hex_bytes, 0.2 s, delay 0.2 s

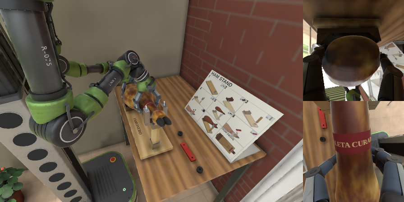R -19 454 538, 5 96 -28, -94 -5 -34, 66, tips 0 -40 145, 12 40 147, -12 45 147. L -118 549 801, 43 64 -64, 89 -19 41, 126, tips 0 74 145, 12 -67 148, -12 -81 143. Base. Camera 646, 0 61 79, 100 0 0

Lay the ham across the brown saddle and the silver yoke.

80D80982880281380E9878008008008008008008008008008307F580A80281A804160800800800800800800800800800800800800
